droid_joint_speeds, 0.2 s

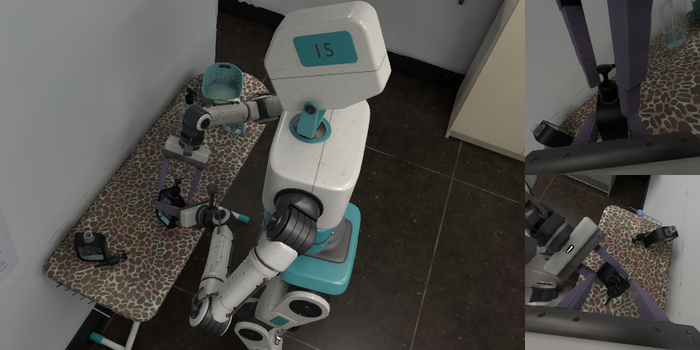R joints 37 21 -46 112 50 -95 149, 423 -14 849, 13 38 -92, 99 0 14, 83. L joints 29 30 -85 113 -28 -62 -128, 449 1 787, 82 -33 -47, -53 -75 -39, 45. Torso joints 362. Base. Camera 48 920 2207, 8 -62 -78, -96 -25 10

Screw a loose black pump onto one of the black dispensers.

[0.28, 0.21, -0.35, -0.01, 0.23, 0.24, -1.72, 0.36, 0.00, 0.00, 0.00, 0.00, 0.00, 0.00, 0.00, 0.73, 0.000, 0.000, 0.000, 0.00]
